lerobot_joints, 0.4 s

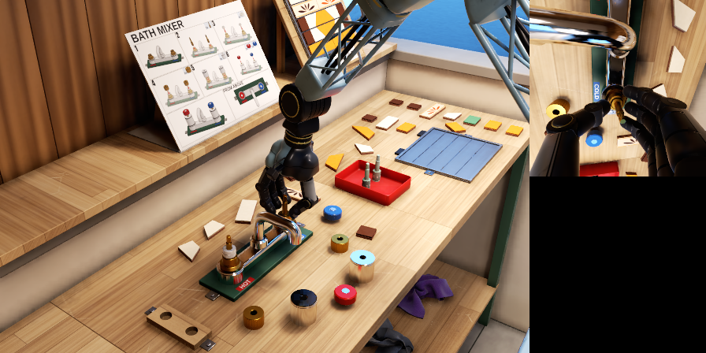R joints 15 38 2 103 2 29 -15, 754 -162 94, 17 0 -99, 99 -1 17, 23, tips 0 -24 176, 30 17 177, 0 22 178, -30 16 177. Torso joints 574. Camera 111 793 820, 52 -70 -49, -81 -59 -2
{"j1.pos": 15.4, "j2.pos": 38.3, "j3.pos": 1.9, "j4.pos": 102.9, "j5.pos": 1.9, "j6.pos": 29.2, "j7.pos": -14.9, "grip.pos": 15, "thumb_x.pos": 0.0, "thumb_y.pos": -24.2, "thumb_z.pos": 175.5, "index_x.pos": 30.3, "index_y.pos": 16.8, "index_z.pos": 177.0, "middle_x.pos": 0.0, "middle_y.pos": 21.8, "middle_z.pos": 177.9, "ring_x.pos": -30.3, "ring_y.pos": 15.5, "ring_z.pos": 177.0, "t1.pos": 574.0}

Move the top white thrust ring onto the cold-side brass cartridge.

{"j1.pos": 15.6, "j2.pos": 37.9, "j3.pos": 2.1, "j4.pos": 102.7, "j5.pos": 2.1, "j6.pos": 29.9, "j7.pos": -15.0, "grip.pos": 14, "thumb_x.pos": 0.0, "thumb_y.pos": -24.5, "thumb_z.pos": 175.6, "index_x.pos": 30.3, "index_y.pos": 21.9, "index_z.pos": 177.7, "middle_x.pos": 0.0, "middle_y.pos": 22.5, "middle_z.pos": 177.9, "ring_x.pos": -30.3, "ring_y.pos": 22.2, "ring_z.pos": 178.2, "t1.pos": 574.2}
